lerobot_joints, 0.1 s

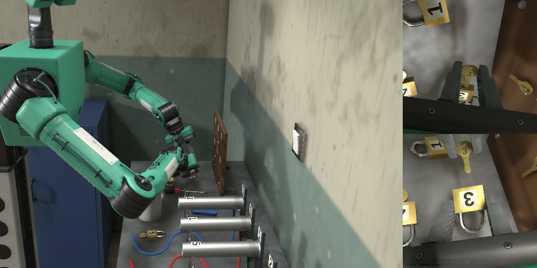R joints 54 20 -87 97 36 -34 -10, 545 143 876, 34 73 -59, 89 -5 44, 39. L joints 46 54 -69 121 -141 71 -29, 542 222 900, 46 -11 -88, 88 -7 47, 21. Torso joints 710. Base. Camera 523 -1420 1622, 3 94 -35, 100 -2 4
{"right_j1.pos": 53.5, "right_j2.pos": 19.7, "right_j3.pos": -86.7, "right_j4.pos": 97.3, "right_j5.pos": 35.9, "right_j6.pos": -33.6, "right_j7.pos": -10.2, "right_grip.pos": 36, "left_j1.pos": 45.8, "left_j2.pos": 54.1, "left_j3.pos": -68.7, "left_j4.pos": 120.8, "left_j5.pos": -141.5, "left_j6.pos": 70.6, "left_j7.pos": -29.2, "left_grip.pos": 19, "t1.pos": 710.5, "forward.pos": 0.0, "left.pos": 0.0, "turn_left.pos": 0.0}

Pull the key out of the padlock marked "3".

{"right_j1.pos": 58.7, "right_j2.pos": 17.2, "right_j3.pos": -89.9, "right_j4.pos": 93.0, "right_j5.pos": 49.7, "right_j6.pos": -35.6, "right_j7.pos": -10.9, "right_grip.pos": 27, "left_j1.pos": 48.3, "left_j2.pos": 55.9, "left_j3.pos": -69.5, "left_j4.pos": 122.5, "left_j5.pos": -141.2, "left_j6.pos": 71.2, "left_j7.pos": -35.8, "left_grip.pos": 0, "t1.pos": 711.5, "forward.pos": 0.0, "left.pos": 0.0, "turn_left.pos": 0.0}
